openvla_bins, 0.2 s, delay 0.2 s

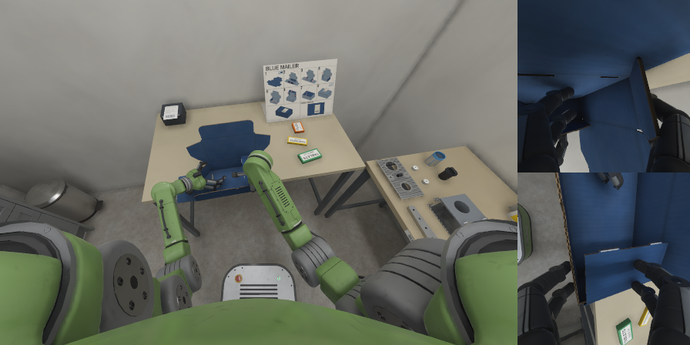R -20 17 796, -7 15 99, -17 -98 14, 87, tips 18 -52 146, 18 51 146, -18 51 147, -18 -52 147. L -207 0 857, 57 -30 77, -68 -70 23, 86, tips 18 51 147, 18 -51 146, -18 -50 147, -18 51 147. Base. Head 0 57. Camera 1561, 0 -54 -84

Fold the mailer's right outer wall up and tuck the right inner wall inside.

122 131 134 105 132 125 171 129 128 129 128 130 128 128 128 128 128 128 128 128 128 128 128 128 128 172 128 128 128 128 128 128 128 128 128 128 128 128 128 128 128 128 128
